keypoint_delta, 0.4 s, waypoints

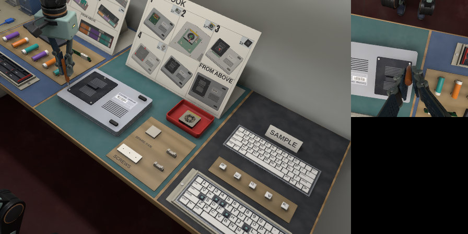R -284 626 760, 0 100 -5, -98 1 18, 11. Base. Camera 739, 7 73 68, 100 -9 0

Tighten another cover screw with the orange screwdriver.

R494497497498501526518500483 B500500500
